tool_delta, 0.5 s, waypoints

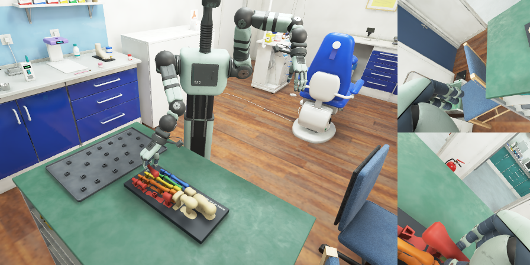R -162 673 761, 1 100 -3, -77 -1 -64, 5, tips 13 26 104, 13 51 105, 6 38 53, -8 36 47. L 420 368 985, 0 100 0, -4 0 100, 81, tips 13 10 103, 18 -89 104, 3 -89 105, -11 -90 102. Base. Camera 796, 3 54 84, 100 -5 0

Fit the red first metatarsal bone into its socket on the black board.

R554522538501501468495t501513496i502487495m500500500r500500500 L500500500 B500500500
